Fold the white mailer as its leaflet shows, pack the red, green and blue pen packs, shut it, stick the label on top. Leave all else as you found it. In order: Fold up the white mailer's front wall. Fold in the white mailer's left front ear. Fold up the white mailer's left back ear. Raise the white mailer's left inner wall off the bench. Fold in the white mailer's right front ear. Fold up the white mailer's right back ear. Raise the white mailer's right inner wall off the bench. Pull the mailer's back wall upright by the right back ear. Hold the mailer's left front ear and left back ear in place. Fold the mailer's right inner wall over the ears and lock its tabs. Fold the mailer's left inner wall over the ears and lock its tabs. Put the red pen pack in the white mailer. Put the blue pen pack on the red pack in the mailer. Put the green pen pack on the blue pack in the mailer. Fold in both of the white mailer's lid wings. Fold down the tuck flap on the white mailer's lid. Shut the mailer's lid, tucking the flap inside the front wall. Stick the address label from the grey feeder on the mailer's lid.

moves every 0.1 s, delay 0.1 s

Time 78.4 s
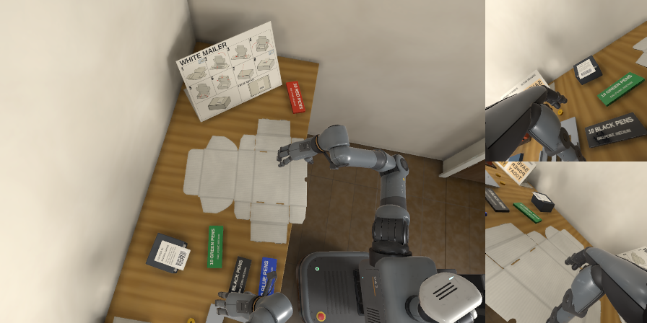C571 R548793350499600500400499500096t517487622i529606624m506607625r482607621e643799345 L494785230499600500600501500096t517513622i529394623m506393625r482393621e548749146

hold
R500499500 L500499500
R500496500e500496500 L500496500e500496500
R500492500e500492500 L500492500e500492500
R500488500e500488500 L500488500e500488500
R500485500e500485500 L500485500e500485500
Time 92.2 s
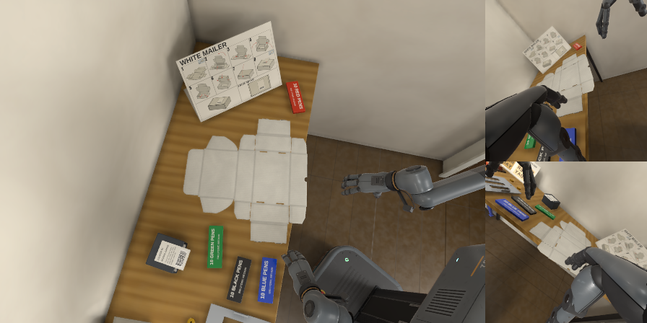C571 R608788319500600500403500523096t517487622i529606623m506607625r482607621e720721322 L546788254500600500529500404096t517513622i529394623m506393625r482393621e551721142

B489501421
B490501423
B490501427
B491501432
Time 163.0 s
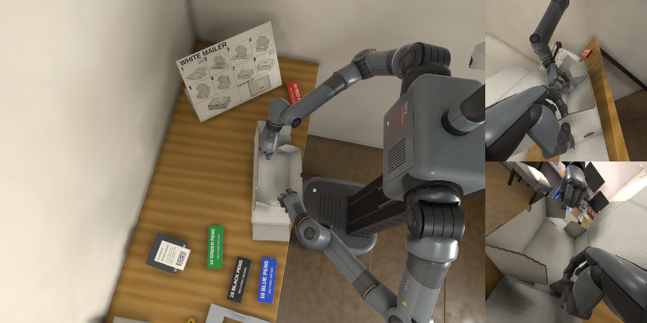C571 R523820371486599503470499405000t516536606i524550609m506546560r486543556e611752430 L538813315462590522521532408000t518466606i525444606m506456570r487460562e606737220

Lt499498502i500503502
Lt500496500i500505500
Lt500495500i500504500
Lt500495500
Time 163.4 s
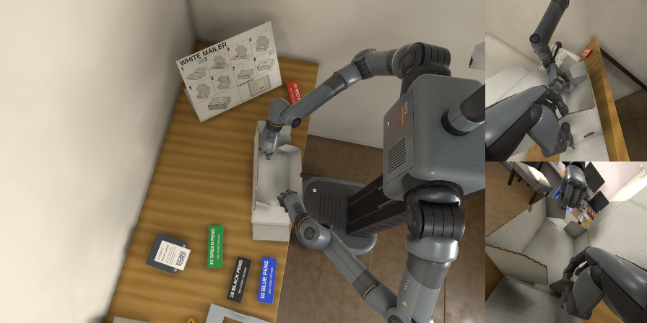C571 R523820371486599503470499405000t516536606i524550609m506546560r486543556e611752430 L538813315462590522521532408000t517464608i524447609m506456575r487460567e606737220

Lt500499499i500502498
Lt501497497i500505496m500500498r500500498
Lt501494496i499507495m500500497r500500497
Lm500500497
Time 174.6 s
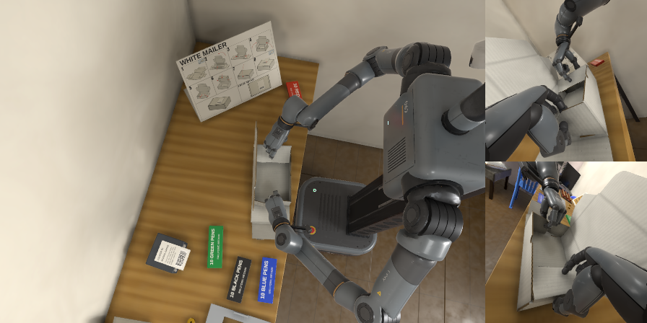C571 R531811370497600500435498424030t517514624i526578625m506544575r487540567e623751432 L529820317494592539532539414000t515462606i524447609m506455563r486457556e586737225

R499508502486483505500i500494500e492485517 L499512495500500504500
R500507503486482506500 L499512496500500504500
R500507503486482506500t500507500i499493499r500500499 L499511496500500505500
R500506501487484506500t500507500m500500499r500500498 L499511496500499505500
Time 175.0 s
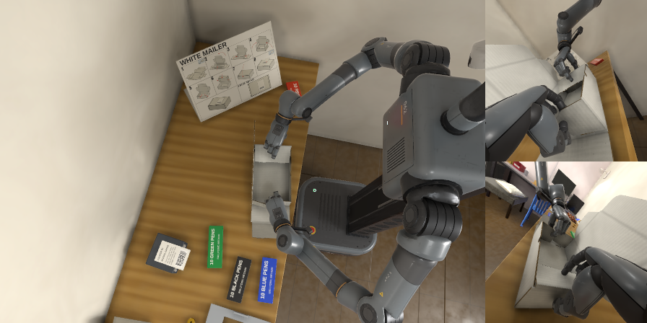C571 R531813370490597479458477412029t517514623i526576626m506544575r487540567e618745440 L529821317488591540528541414000t515461605i525447609m506455563r486457556e590739225

R500504500491490504500t500508500i499492498m500500498
R500502500496496501500i499492499r500501498 L499511497500500501500
R499502500m500500498
R499502500i499492499
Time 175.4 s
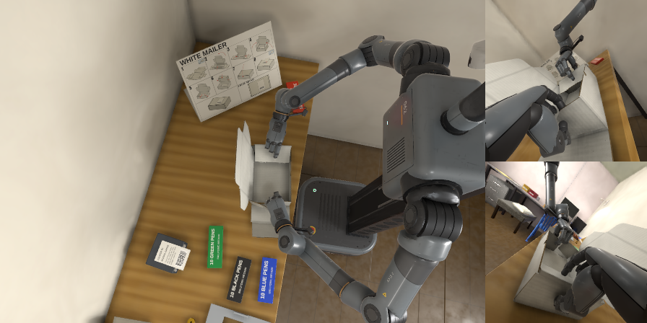C571 R531814371489594469470467411024t517519623i526574625m506544573r487540565e617745439 L529821316485590540527543414000t515461604i525447608m506455563r486457556e591740225

R499502500t500505499
R499502501
R499502501
R499503501
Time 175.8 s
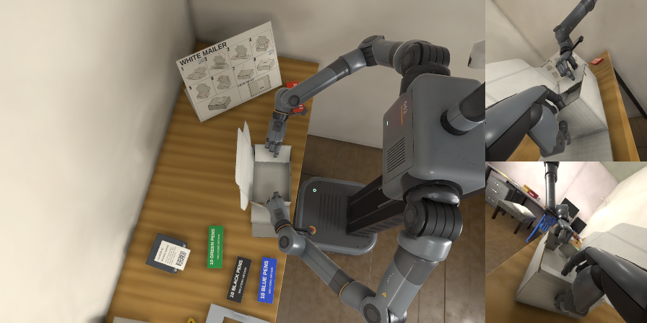C571 R531814371489594469470467411022t517520623i526574625m506544572r487541564e617745439 L529821316485590541527543414000t515461604i525447608m506455563r486457556e591740225

R499503501
R499503502
hold
R499504502
R499504503i499490498
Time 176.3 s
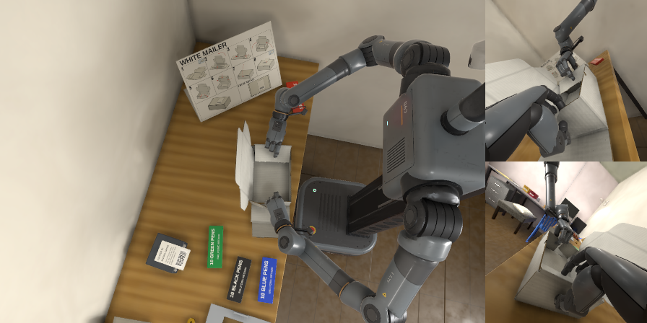C571 R531814371489594468470467411022t517521623i526574625m506544572r487541564e617745439 L529821316485590541527543414000t515461604i525447608m506455563r486457556e591740225

Rt500503500
R499504503
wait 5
R499504502
R499504500
R499504499
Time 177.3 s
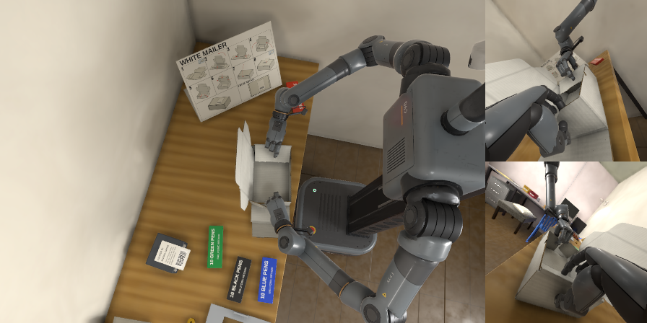C571 R531814371489594468470467411021t517522623i526575625m506544571r487541564e617745439 L528821316485590541527543414000t515461604i525447608m506455563r486457556e591740225

R499504499
R499504498
R499504497
R499504497 L499510497
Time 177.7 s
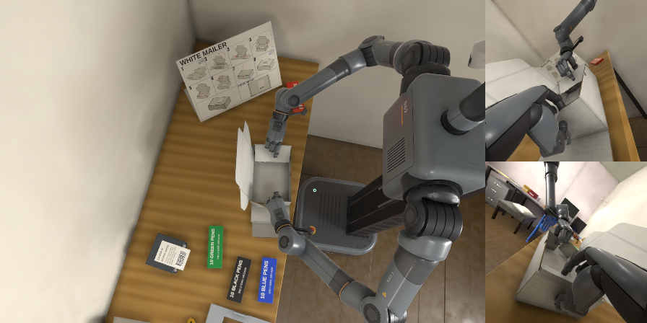C571 R531814371489594468470467411022t517521623i526574625m506544571r487541564e617745439 L529821316485590541527543414000t515461604i525447608m506455563r486457556e591740225

hold
hold
hold
hold
hold
hold
Ri499493499
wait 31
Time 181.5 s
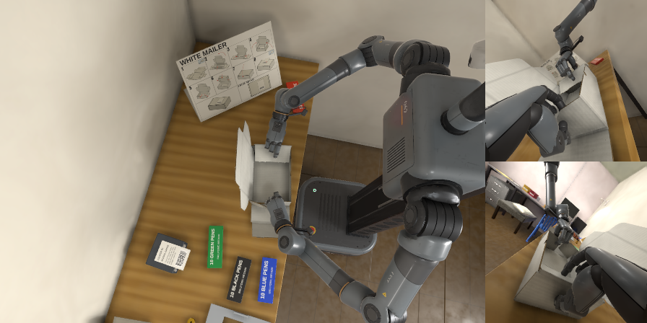C571 R531814371489594469470467410022t517520623i526573625m506544571r487541564e616745439 L528821316485590540527543414000t515460604i524447608m506455563r486457556e591740225

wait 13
R499504499500499499500
R499504499506497498500t500505500r500500499
R499504499512496497500
R499504499514495496500
R499505500515494495500t500504499m500500499r500500499
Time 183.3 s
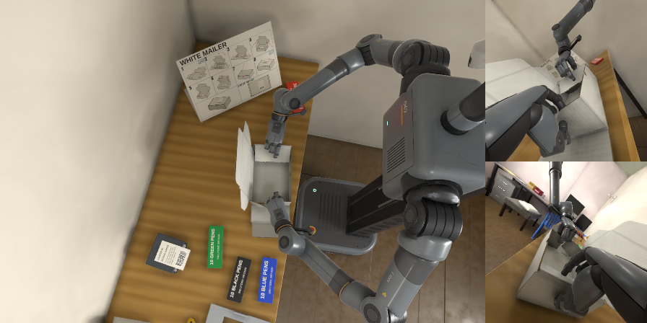C571 R531814371492597477473475407022t517520624i526573625m506544571r487541564e613744440 L528821316485590541527543414000t515460604i524447608m506455563r486457556e591740225

R500506502516494495500
R500508502516495495500m500500498r500500499
R501511501516495496500m500500498r500500498
R502515501516495496500
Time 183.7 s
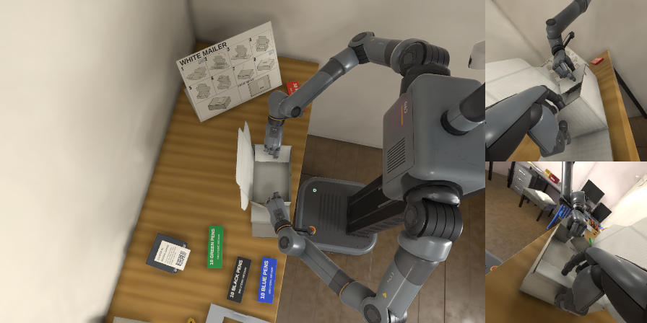C571 R530813371499600496479496402021t517522623i526575625m506544570r487541563e606742440 L528821316485590541527543414000t515460604i524447608m506455563r486457556e591740225

R502518501517495496500
R503521502517495496500
R503524504517495496500m500500501r500500501
R504527506517495497500t499509499i499494501m500500502r500500502
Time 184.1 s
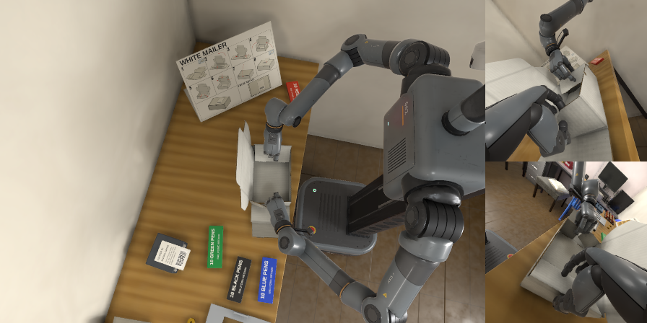C571 R529813369501599514485514402025t518516624i526571623m506544569r487541561e599741437 L528821316485590541527543414000t515460604i524447608m506455563r486457556e591740225

R504529509517495497500t499513498i500494501
R505531511516495497500t499517498
R496502502499500500500i500496502 L496502502
R496501504498501499500t498524498i500496503m500500499
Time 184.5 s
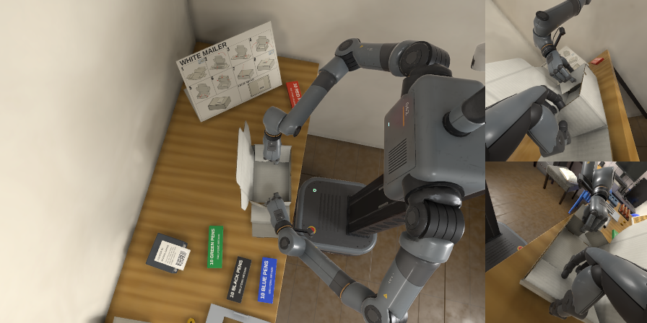C571 R529814366501596527490527404032t520507624i525565620m506544571r487541563e593742433 L528821316485590541527543414000t515460605i525447608m506455563r486457556e591740225

L497503502500500500500
R500505500505498500500t499520497i499491499r500500499
R500506498t499520496i499489498 L498503496
Rt500521496i499488497m500500499
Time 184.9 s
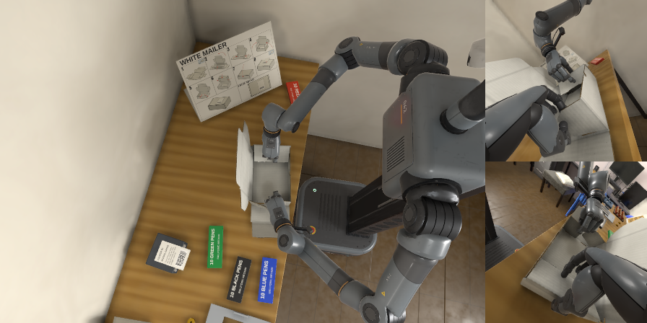C571 R528813368502598522488522403027t518513624i526569624m506544570r487541563e595742434 L528820317486591540528542414000t515461606i524447608m506455563r486457556e591740225

Rt500523496i499487497r500500499
L499501501500500500500 B500500500
Rt500526495i499486497m500500499
hold
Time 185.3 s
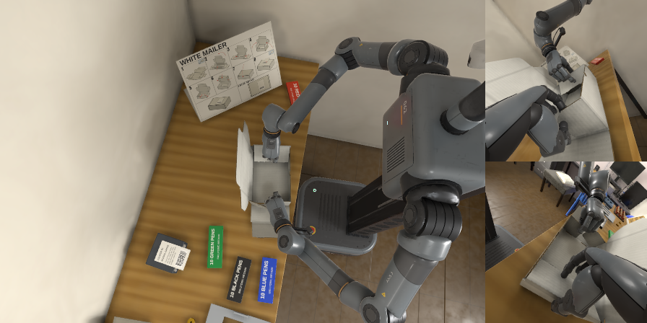C571 R528813367502598522488522403027t518512624i525568623m506544569r487541561e595742434 L528820317486591540528542414000t515461606i524448609m506455563r486457556e591739225

Rt500528494i499484496r500500499 Lt506480487i498520484
hold
Rt501530494i499482495m500500499 L499500500500500500500
hold
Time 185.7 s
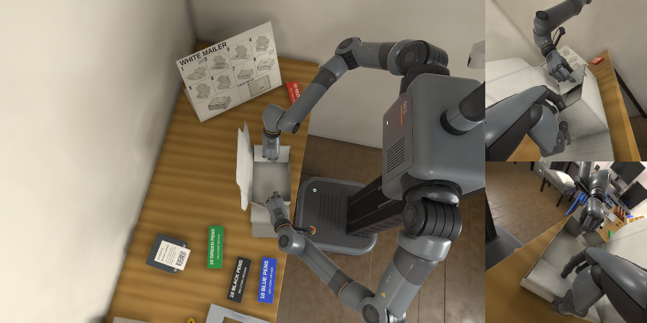C571 R528813367502597522488522403027t518513624i525568623m506544568r487541561e595742434 L528820317486591540528542414000t515461606i524448609m506455563r486457556e591739225

Rt501531493i499480494r500501499
Rt501532492i498479493m500500499
Rt501534492i498478493 L498501500t504487493i499513491
L498503499t501498499i500503499
Rt501535491i498476492m500500499r500500499 L498503498502500501500t500501500i500499500
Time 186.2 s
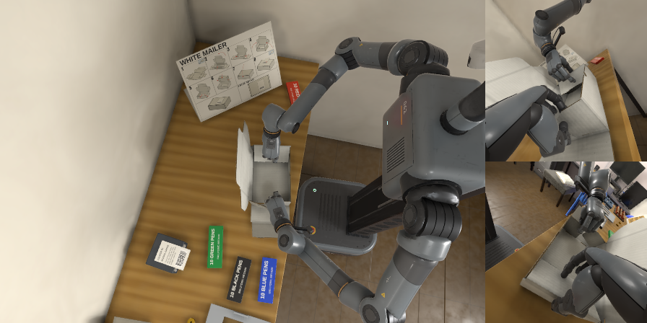C571 R528813367502598522488522403027t518513624i525568623m506544567r487542560e595742434 L528820317486591539528541413000t515461606i524447609m506455563r486457556e590739224

Rt501536490i498475491 Lt500502500
Rt502537490i498474491 L498504499t500502500i500499499
Rt502538489i498473490m500500499 Lt500503500i500498500
Lt501508501i501491500m500501503r500501503
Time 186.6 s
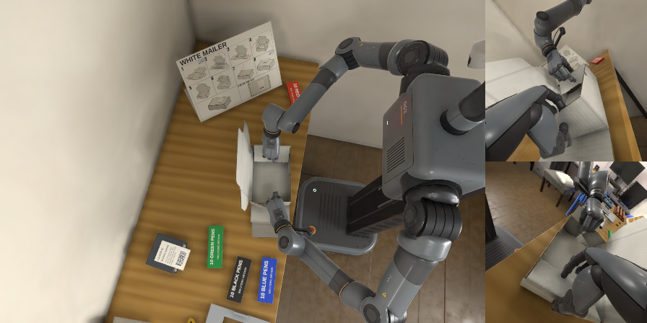C571 R528813367502598522488522403026t518513624i525568624m506544566r487542559e595742434 L528821316485590540528543414000t515464606i525446609m506455563r486457556e591740225

Rt502540488i498472489r500500499 Lt501513501i501485500m500501507
Rt502541488i497471489 Lt502510501i501489500m500502507r500502508
Rt502542487i497470488 Lt502505500m500500507
Lt501501500m500500505r500501506
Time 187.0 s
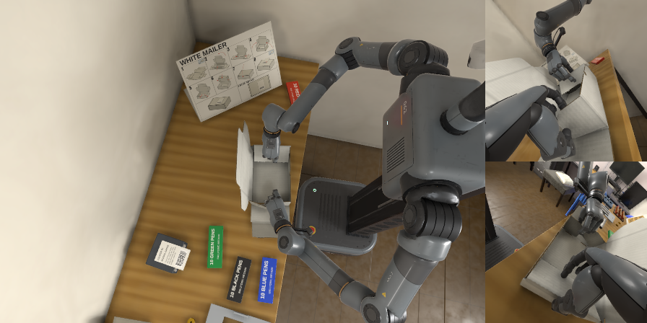C571 R528813367502598522488522403026t518514624i525568624m506544565r487542558e595742434 L528821316485590540528543414014t516475607i526432609m506457570r487460562e592740225

Rt503543486i498468487m500501499r500501499 Lm500500503r500500506
Rt503544485i497467486 L498501500m500500503r500500507
L498500500r500499506
hold
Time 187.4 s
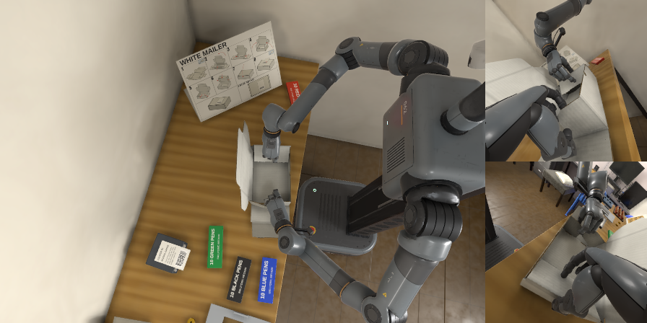C571 R528813367502598522488522403026t518514624i526568624m506545564r486543557e595742434 L528821316485590540528543414015t517476607i526432609m506457575r487461568e592740225

L497500500r500499503
Lm500500499
L496500500r500499501
L498496499t500505500i500495500r500499500
L501486498t500510501i501490501
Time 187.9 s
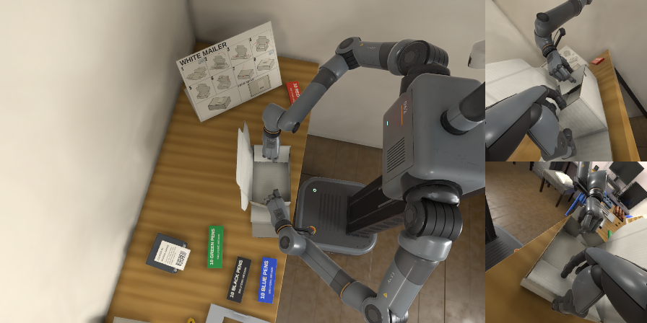C571 R528813367502598522488522403026t518514624i526569624m506545564r486543557e595742434 L528820316484590540528543414015t517476607i526432609m506456575r487460570e592740225

L504477498t500510502i501490502r500499499
L507474497r500500497
L506475495501498498500i500498500
L500476492503492493500
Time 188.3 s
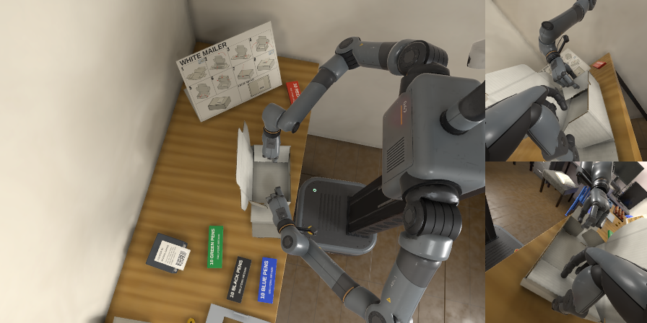C571 R528813367502598522488522403026t518514624i526569624m506545564r486543557e595742434 L530811315485590540528543414030t517486609i527422611m506456575r487459569e593734220

L495477489506486489500r500500499
L494478488507484488500
L495482489505486490500
L496490494503492494500
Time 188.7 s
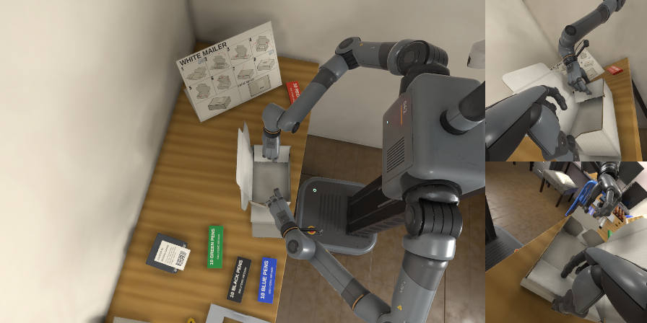C571 R528813367502598522488522403026t518514624i526569624m506545564r486543557e595742434 L530801311489589544548544424031t517486609i527421610m506456575r487460567e598728215

hold
hold
hold
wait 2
L500500499
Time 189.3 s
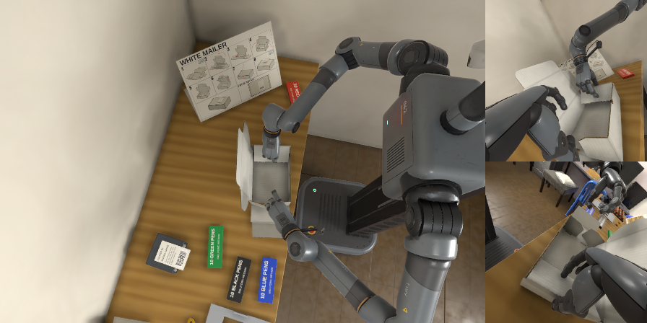C571 R528813367502598522488522403026t518514624i526569624m506545564r486543557e595742434 L529798310491588546555543429031t517486609i527421610m506456575r487460567e600727214

hold
L500501499
L499501499
hold
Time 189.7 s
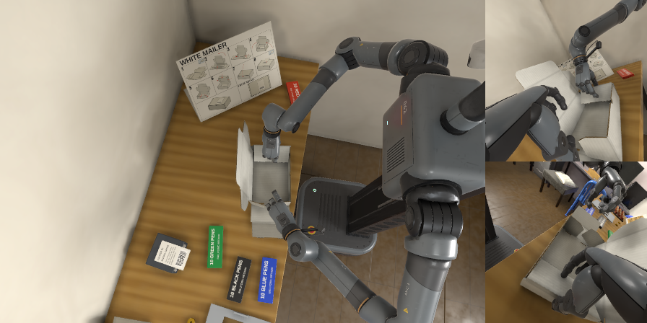C571 R528813367502598522488522403026t518514624i526569624m506545564r486543557e595742434 L530798310491588546555543429031t517486609i527421610m506456575r487460567e600727214

hold
Lt500501502i500498504
Lt500506509i501490511
Lt500516513i501481513
Lt500522510i502479509
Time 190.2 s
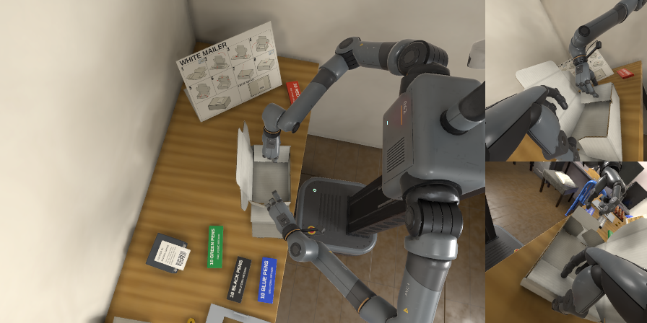C571 R528813367502598522488522403026t518514624i526569624m506545564r486543557e595742434 L530798310491588546555543429039t517490615i527414619m506456575r487460567e600727214

Lt500519503i501485502
hold
hold
hold
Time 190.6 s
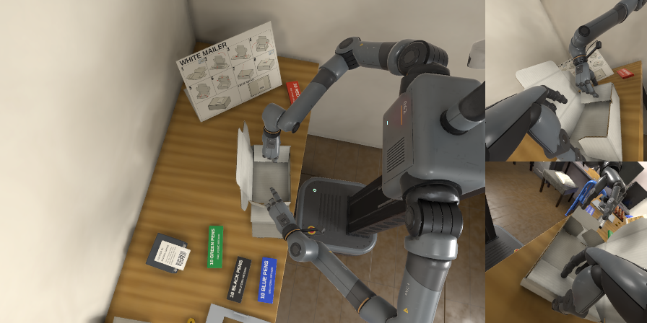C571 R528813367502598522488522403026t518514624i526569624m506545564r486543557e595742434 L530798310491588546555543429069t517511622i529395624m506456575r487460567e600727214

hold
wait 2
L496503498506491489500t500491502i499506501
L494505496513482478500t500484502i499513501
L493506496517478473500t500482502i498516501
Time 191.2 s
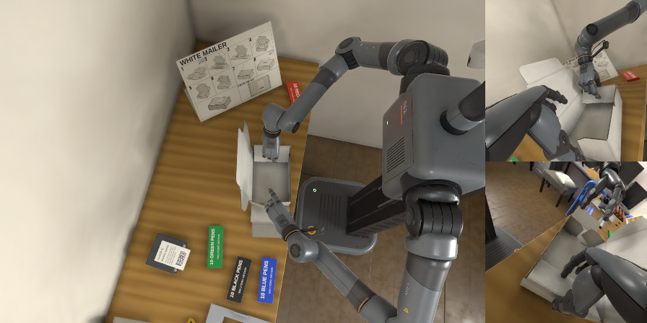C571 R528813367502598522488522403026t518514624i526569624m506545564r486543557e595742434 L529799309496586551566540437064t517508623i529399624m506456575r487460567e601727214

L494506496517478473500t500491500i499513500
L494506496516478473500t500495500i499506500
L494506497516478473500t500496500i499504500
L494505497516478474500t501486500i499512500m500500498r500500498
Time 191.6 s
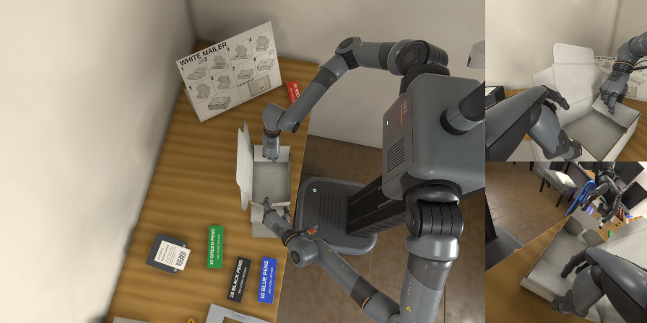C571 R528813367502598522488522403026t518514624i526569624m506545564r486543557e595742434 L527800308508569572594519472043t517494623i527414625m506456575r487460567e605731216

L494506497516480475500t500499500i500501500m500499500r500501500
L495507500515487483500m500500501
L496510502515494492500r500500501
L497510503515498496500
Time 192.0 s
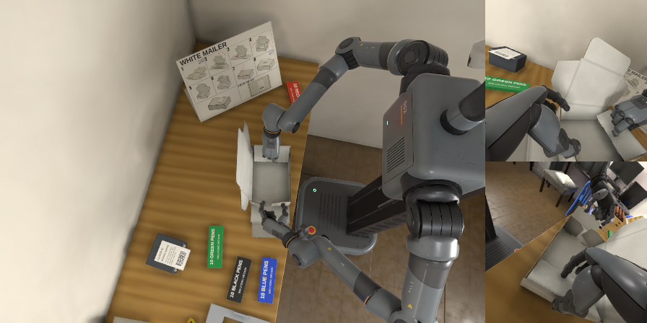C571 R528813367502598522488522403026t518514624i526569624m506545564r486543557e595742434 L526802309507547588600492496038t517491624i527416625m506456575r487460567e608735218

L497510503515499496500
L497510503515498496500
L497510503513498497500
L498507502508499498500
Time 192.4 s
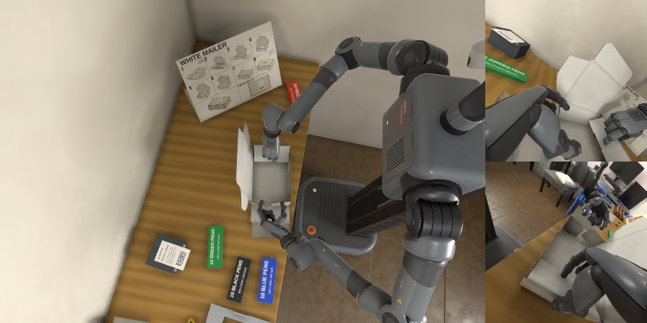C571 R528813367502598522488522403026t518514624i526569624m506545564r486543557e595742434 L525806311507526596599487497040t517492624i527415625m506456575r487460567e603738221

hold
hold
hold
L499503505500500501500t500499500i500501500
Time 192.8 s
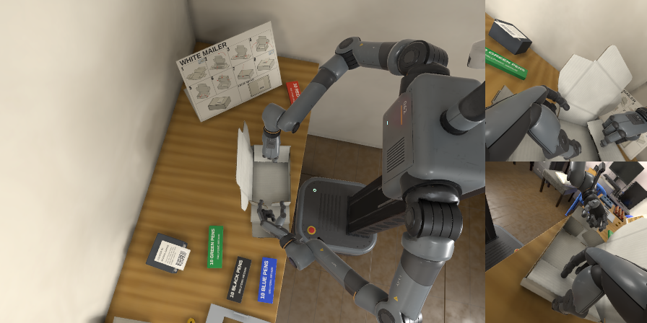C571 R528813367502598522488522403026t518514624i526569624m506545564r486543557e595742434 L525806311507521598599486496040t517492624i527415625m506456575r487460567e601740223

L499505510500500503500
L499505512500500503500
L499505512500500503500
L499506512500500503500
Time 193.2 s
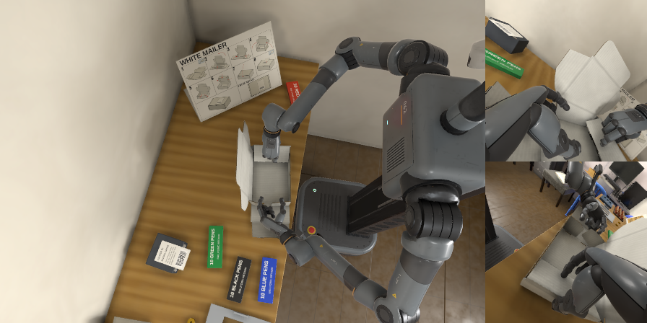C571 R528813367502598522488522403026t518514624i526569624m506545564r486543557e595742434 L525808315506521598599490496039t517492623i527416625m506456575r487460567e602743225

R500506499502499500500t503544486i497467485m500500499 L499506511500500503500
R500506501494501502500t501535491i498475491m500499501r500499502 L498505511500500502500
R501506504485504504500t500516498i500493499m500500506r500499505 L499505511500500502500
R501508505479507505500t500502500i501510502m500498509r500497507 L499504507
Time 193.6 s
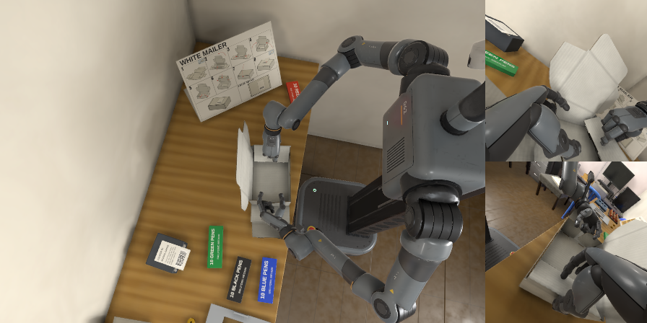C571 R528812368500599513485513402023t517515624i525565623m506545565r487542558e597742435 L524810320505521598600494496039t517491624i527416625m506456575r487460567e602747229

R502509505476507505500t500499500i501513502m500499508r500498507
R502509505475507504500i501514501m500500505r500499505 L498501500500500500500
R501505505477508505500t501499500i501510501 Lt500499500i500503500
R500501503485506504500t501500500i501507500 L501501500500500499500t500496500i499505500
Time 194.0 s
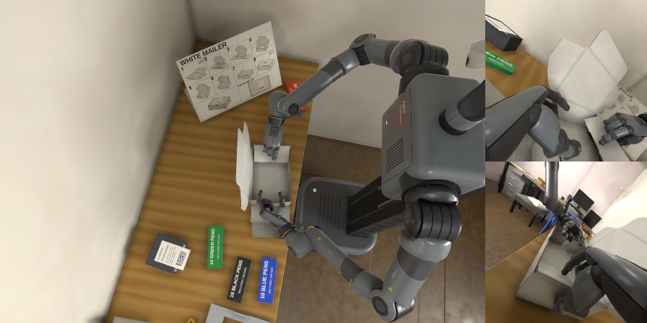C571 R529815370492597475474474407030t516515624i526579625m506544574r487540566e612744439 L524811321505521598600495496038t517491624i527417625m506456575r487460567e602749231

Ri500503500m500500501 L502501500500500497500i499505500
Rt500503500 L502502500500500496500
Rt501509499i500493499m500499499r500500499 L502503500500500495500t500497500
Ri499492499m500499498r500500498 L502504500500500495500t500502500
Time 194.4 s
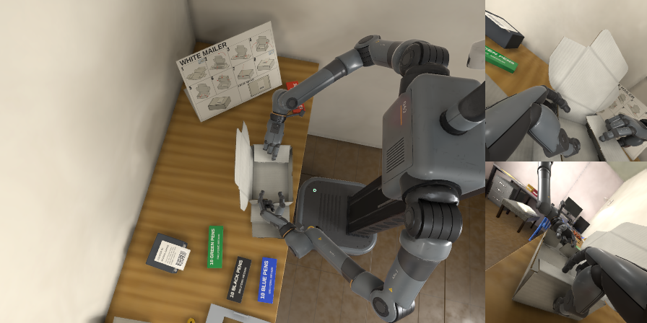C571 R529814370490595471473469409030t516515624i527581625m506544574r487540566e614745439 L525811321506521598599490496033t517488624i526421625m506456575r487460567e602748230

Rm500500497 L502505500499500496500t501487499i499515498m500500498r500500498
Rt501509499r500501498 L502505499499500495500t502473495i498528493m500500497r500500497
Rt502510499i500495500m500500497r500501498 L502505499500500495500t502469493i498527492m500500497r500500497
Rt502510499i500493500m500500497r500500497 L501503499t500485496i499510497m500500497r500500497
